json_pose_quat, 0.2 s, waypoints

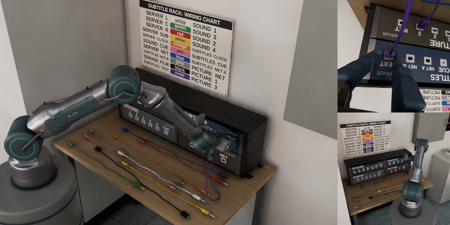R 597 -562 184, 84 -10 -54, 21 97 15, 29. Base. Camera -738 -980 1170, 76 40 -52, 46 -89 -1
{"arm": {"position": [0.597, -0.562, 0.184], "rotation": [0.481, 0.129, 0.867, 0.014], "gripper": 0.029}, "base": [0.000, 0.000, 0.000]}

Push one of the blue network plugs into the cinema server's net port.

{"arm": {"position": [0.578, -0.553, 0.198], "rotation": [0.473, 0.089, 0.876, 0.031], "gripper": 0.025}}
